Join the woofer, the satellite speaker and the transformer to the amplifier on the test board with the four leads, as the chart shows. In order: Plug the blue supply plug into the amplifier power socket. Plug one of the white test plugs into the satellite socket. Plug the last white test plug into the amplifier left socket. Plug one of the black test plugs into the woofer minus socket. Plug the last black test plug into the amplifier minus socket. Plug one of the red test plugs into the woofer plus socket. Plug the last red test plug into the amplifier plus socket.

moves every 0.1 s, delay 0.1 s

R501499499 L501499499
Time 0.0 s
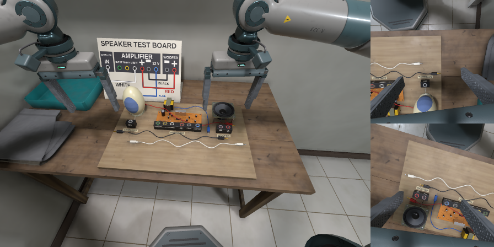C550 R532589344500600500400500497128e614533326 L426588343500600500400500497128e354534300

R501502499 L500501499
R501508499e499510501 L500508499e501509501
R500517499e499519501 L500517499e501518501
R500525499e499527501 L501526499e501527502
R500530499e500530501 L501530499e501530502
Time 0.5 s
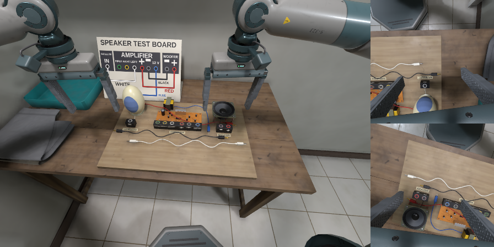C550 R532589344500600500400500497128e614534327 L426589343500600500400500497128e354535300

R500530499e500530501 L501529499e501529502
R501527499e500528500 L501526499e501527501
R501525499e500528500 L500525499e501527501
R501527499e500529500 L500527499e501529501
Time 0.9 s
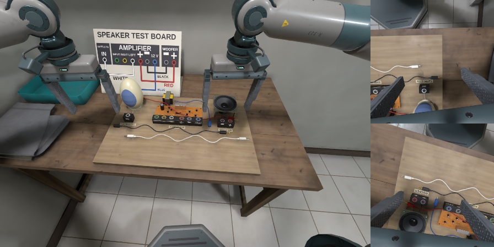C550 R532590344500600500400500497128e614535327 L426590343500600500400500497128e354535300

R500526499e499529501 L500526499e501529501
R500521499e499525500 L501521499e501526501
R500511499
hold
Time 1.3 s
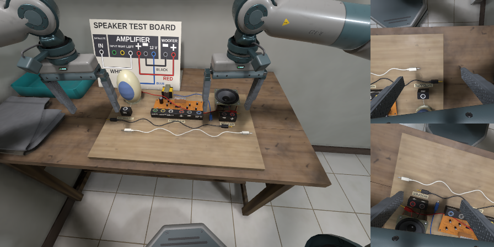C550 R532589344500600500400500497128e614533326 L426589343500600500400500497128e354534300

hold
hold
L500500499
hold
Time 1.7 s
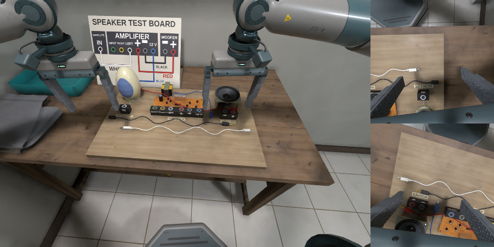C550 R532588344500600500400500497128e614532327 L426588343500600500400500497128e354533300

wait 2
L501500501501500500500
L502500505502501499500
L504500510504502498500
L506500515506504498500e501500502
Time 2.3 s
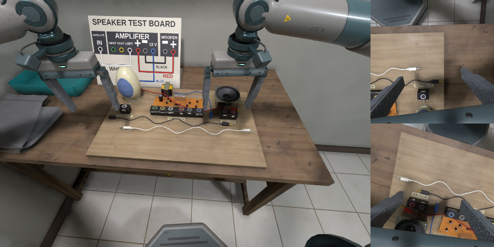C550 R532588344500600500400500497128e614532327 L427588345501600503400502499128e354534300

L508499521509505497500e502499502
L510498527511506497500e502497502
L511497532513508496500e502499502
L512495538516510496500e503497502
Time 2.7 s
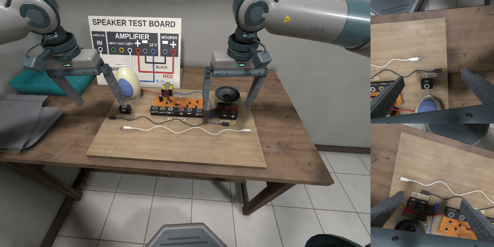C550 R532589344500600500400500497128e614532327 L430588354505599513400505505128e355533301

L513493543518511496500e502499502
L514490547521513497500e502499502
L515486551523515498500e502498502
L516481554525517499500e502497502
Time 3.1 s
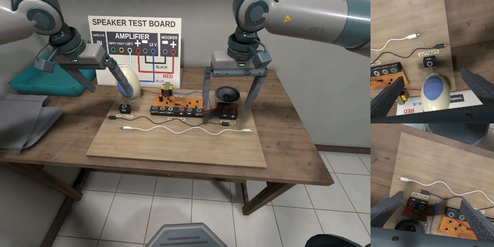C550 R532589344500600500400500497128e614532327 L435586369513593533403506522128e355532301

L517476556528519500500e503496502
L518470557530520502500e502498502
L519465556532522504500e501498501
L520459554534524506500e502496501
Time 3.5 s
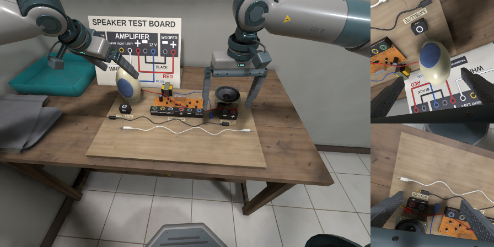C550 R532589344500600500400500497128e614532327 L441577389523579558410494544128e356531302

L522454550536525509500e502495501
L524450544538527512500e502496501
L527447537540528515500e502498502
L529446530541529517500e502498502
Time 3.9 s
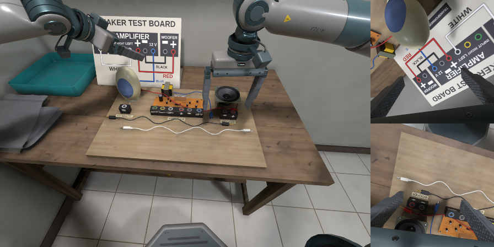C550 R532588344500600500400500497128e614532326 L449561405536553577430461560128e357528302

L533446520542530520500e503498503
L535449510543530522500e503496502
L538452501544531523500
L541455494543530522500
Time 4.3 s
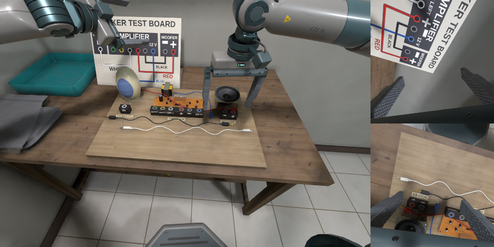C550 R532588344500600500400500497128e614532326 L462541410558521578471415544128e358526302

L543459489542530520500
L543465484540529518500
L542474478539529518500
L539485471538529519500e510513515
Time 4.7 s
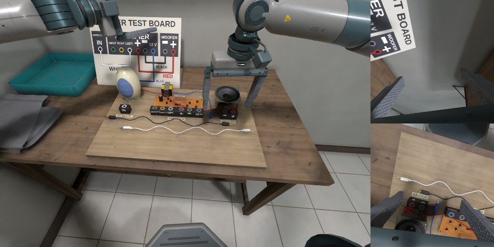C550 R532588344500600500400500497128e614532326 L475531406578504563498400509128e360527305

L536497466537529520500e511514516
L533509462537530522500e512513516
L531517459538530525500e515510518
L528525457539530527500
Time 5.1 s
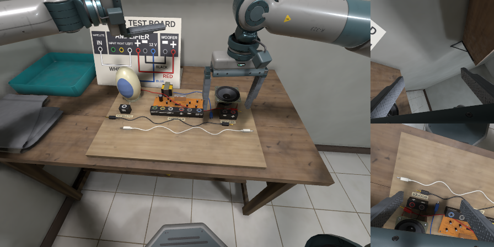C550 R532588344500600500400500497128e614532326 L487532394594504533518409462128e364531310

L522532459538530528500
L514540462535530529500e519500517
L505545469533529529500e519499516
L496549475530528530500e519500516
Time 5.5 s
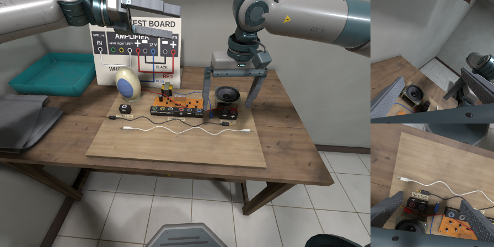C550 R532589344500600500400500497128e614532326 L492545381596528506521443420128e369530315

L488550482527527529500e519499515
L481549487524525529500e518499514
L475547493522523528500e517500513
L470542498519522527500e517499512
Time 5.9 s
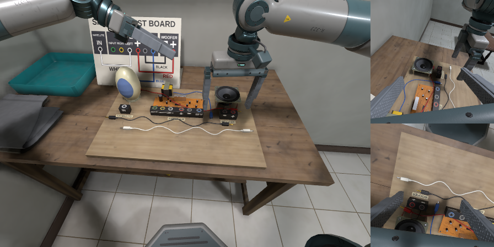C550 R532589344500600500400500497128e614532326 L487562376581558492507477403128e374530319

L467538501516520526500e517499512
L465533504514518525500e516499511
L465528505512516524500e515499510
L466523507510514522500e515499510
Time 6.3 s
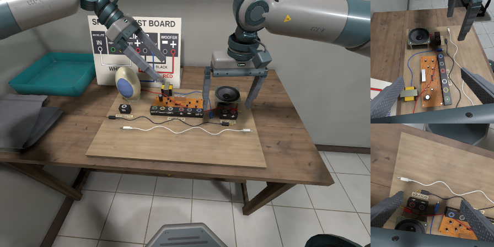C550 R532588344500600500400500497128e614532326 L475575378558581489489495401128e379530322

L467518507508512520500e514501510
L469514507507511518500e512500508
L472511506505509516500e511500507
L476508505504507514500e510499506
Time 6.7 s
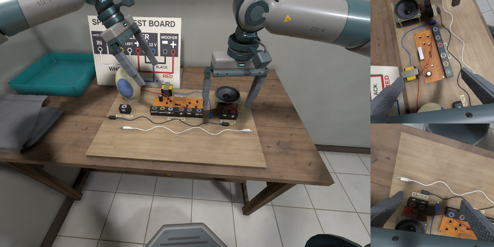C550 R532589344500600500400500497128e614532326 L464581380538592491476500403128e382530324

L480505505503506512500e509500505
L484503504503505509500e508500505
L488502502502503507500e506501504
hold
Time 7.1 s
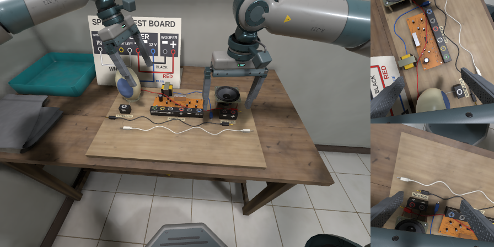C550 R532589344500600500400500497128e614532326 L458582382526596492470500405128e384529325

hold
L499499499
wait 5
L500498498
hold
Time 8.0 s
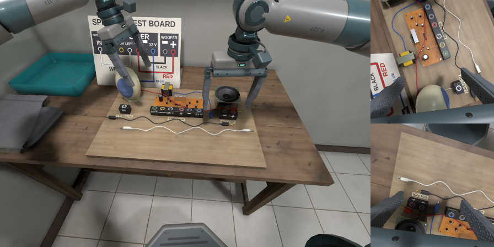C550 R532589344500600500400500497128e614532326 L457582382525597492470500405128e384529325

hold
hold
L500499498500501501460
L500501494501501504460
L500504491503501507460
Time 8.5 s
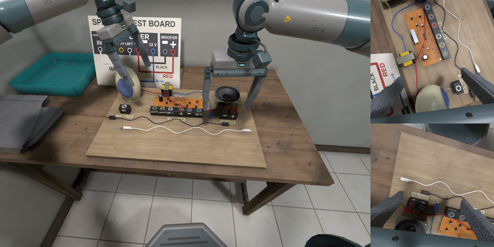C550 R532589344500600500400500497128e614532326 L457582382523597492469500405095e384529325

L501516495505501513460
L501530504506502518460
L503544517506502521467
L504552529506502521500
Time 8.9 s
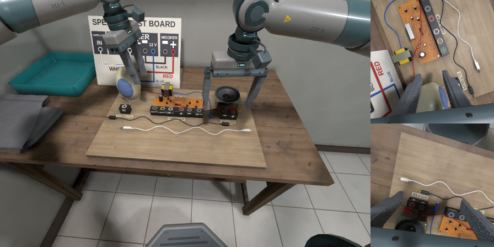C550 R532588344500600500400500497128e614532327 L458589382509600497468500405032e390528328

L505552538506502517500
L504548541505502513500
L503541533504501508500
L501535521
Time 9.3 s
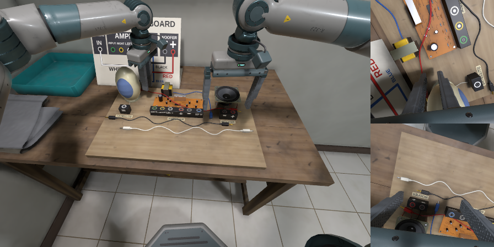C550 R532589344500600500400500497128e614532326 L459607394489599503466499406024e405535335

L500526510502500502500
L499517504
L500508501
hold
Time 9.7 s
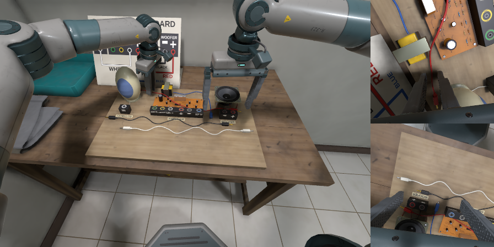C550 R532589344500600500400500497128e614532326 L459616398486599504466499406024e408539336

hold
L500499499500500500476
hold
hold
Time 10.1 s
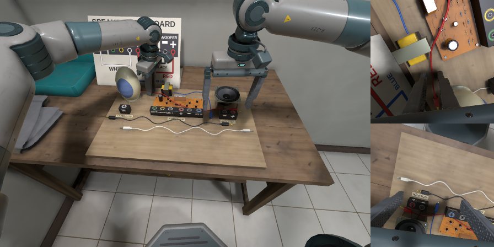C550 R532589344500600500400500497128e614532326 L460616399486599505466500406002e408539336

hold
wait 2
R506498498500502500500 L501495499
R513496496500506500500 L502489498
R527493494500511500500 L504479496e504486499
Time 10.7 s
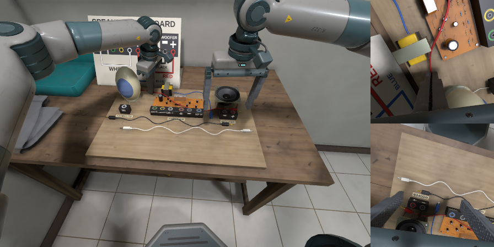C550 R535588343500600500400500501128e616532325 L460614398486599505466500406002e408538336

R538490491500516500460 L506470491500500499500e500482497
R549487489500520500460 L505461482500498497500
R555486488501522500460 L503456472499497496500
R558486488500524500460 L499453462498496495500
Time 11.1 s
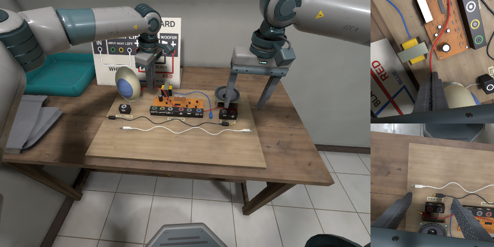C550 R549585340499600500402499521080e628532315 L461603394489599505467501406002e405531334

R559486487500524499460 L497452456497495494500
R559485488500524499467e538501456 L494449455497494493500
R558485488500524499500e537502454 L492446458497494492500
R553486489500524500500e531502457 L488442464497494491500
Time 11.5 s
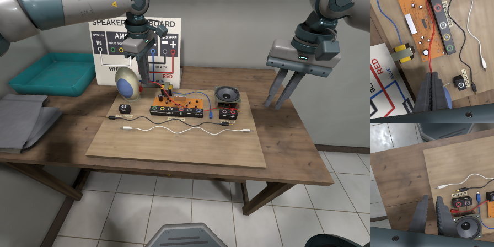C550 R569580336499600500412499548018e643533299 L460586380496600502473501404002e393522328

R547488491500525500500 L486439471497494491500
R536491495500525499500 L483437477497493491500
R525493498499525499500 L483436480497493491500
R516494500499524499500 L489437483497493491500e487477482
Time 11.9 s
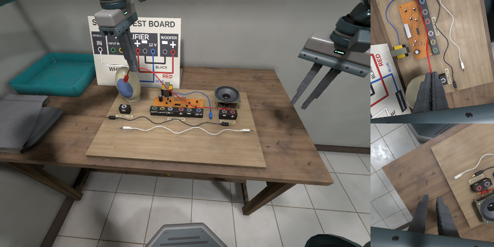C550 R583577334499600500430499572018e650534288 L455565371507600499481501402002e384515321

R510495502500524499500 L499440486498493491500e495477486
R508496502500524499500 L515445490499494491500e507478494
R508496503500524500500 L530450493499494491500e517480500
R508496503500524500500 L544454496499494491500
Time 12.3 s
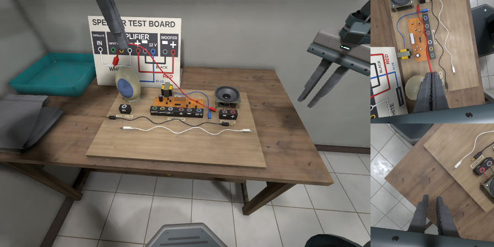C550 R587576335500600500454500589018e651534286 L458546368518598498489500401002e384507317

R508497503500525500500 L552457497499493491500
R507497503501525500500 L556460498500493491500
R506496503501524500500 L558463498500494491500
R506496503500524500500 L560469497500495492500
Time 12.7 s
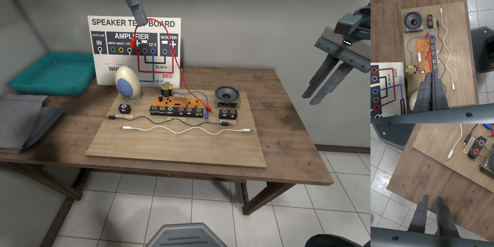C550 R589575337500600500482500598018e651533285 L477532367528596499497500400002e396500320

R506496503500524500500e500496498 L562475497500495492500e540485509
R507496503500524500500 L565482498501495493500
R506496503500524500500 L567486498501495493500
R506496503500525499500 L566489496501495493500
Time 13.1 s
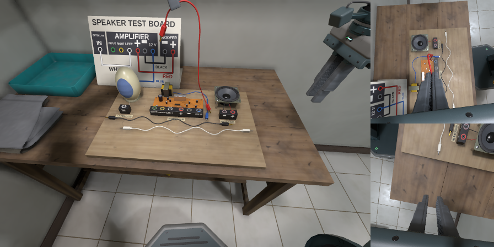C550 R592574338499600500510500599018e651533284 L499525366535594501502500400002e410495322

R505497504500525499500 L563490495501496494500
R502498505500524498500 L553490491501497495500
R500498506499524497500 L541490485501498496500
R498499507499524496500 L525490478501498497500
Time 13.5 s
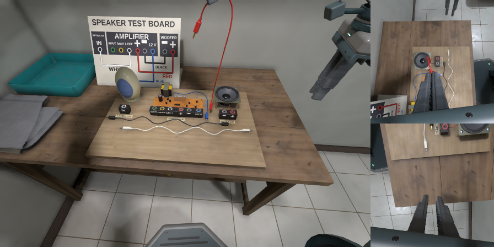C550 R593573340502600499542501591018e650532285 L520522362540591503507500400002e422493323

R498499508498524496500 L512490472500499498500
R497500508498524496500e491492513 L505489469
R497500508498524496500 L502489468e494489491
R498500508498523496500 L502489467
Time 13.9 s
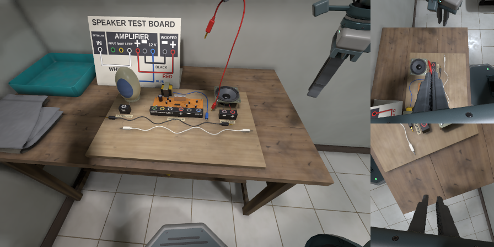C550 R593574343505600495564501577018e648529289 L522519354542591503508500400002e421489321

R498500508497523497500e490487511 L502489467
R498500508497524497500e490486510 L502490467
R497499508497524497500 L501490467
R497500508497523497500e488487512 L501490467
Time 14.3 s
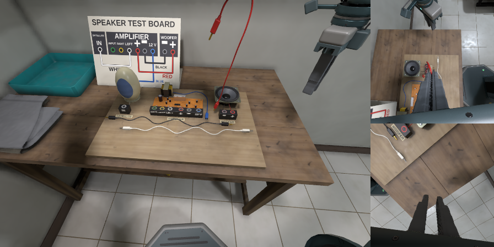C550 R592574346506599489583501556018e644525293 L523516343542591503507500400002e419485317

R496500508496522497500e489488511 L501489468
R493501508496520498500e487488513 L505490469
R490502508496518498500 L509490470
R485503508495515498500 L515491472
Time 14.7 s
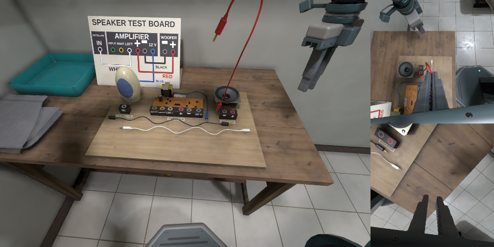C550 R591575349506598483594501534018e641521297 L525512333542591503507500400002e419481314

R482504508495512498500 L520492474
R480504508495510499500 L524492476
R479505508495510499500 L525493477
R480505508495510499500 L519498479
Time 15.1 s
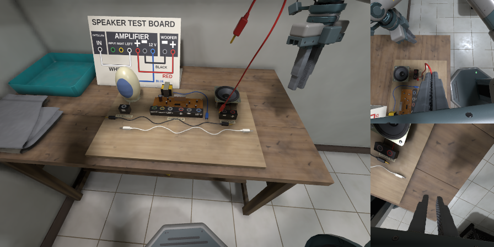C550 R585576353504597476598501520018e635520304 L532510324541591503507500400002e425477312

R479505507495510499500 L510507482500500501500
R478505507495509499500 L492519488500500502500
R477505507495509499500 L476531492500500503500
R476506506495508499500 L462540496499500504500e468513506
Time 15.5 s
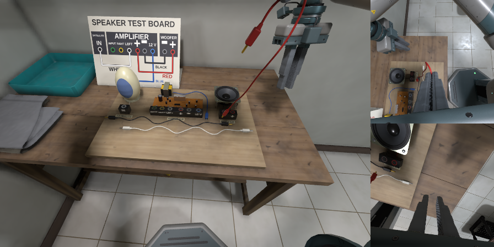C550 R577579356502595469600501509018e629520311 L532515320539592503508500400002e424477312

R474507505496506499500 L455545498499500505500
R473507503498505499500 L449545500499500506500
R472508502499503500500e482499515 L446543500499500507500
R471509501499503500500 L443539502499500508500
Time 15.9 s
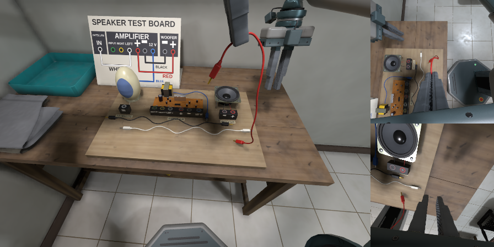C550 R568582358501594465600500502018e623520316 L514533320533594503508500400002e410483313

R469509501499502500500 L440536502499500509500
R469509501498502500500 L438534503499500509500
R469509501499503500500 L438533504499500509500e460519495
R469509500499503500500 L439533504499501509500e462519493
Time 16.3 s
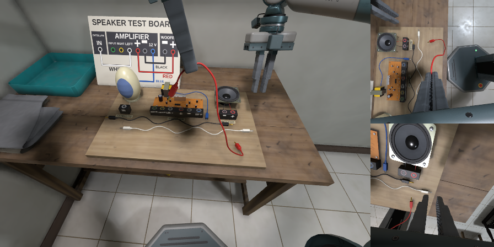C550 R559585358500593463600500500018e617521321 L496543322525597502508500400002e396490313

R471509500499502501500 L443533503500501510500
R480506500 L460524501500501507500
R490503500 L479512500
R497500499500501500500
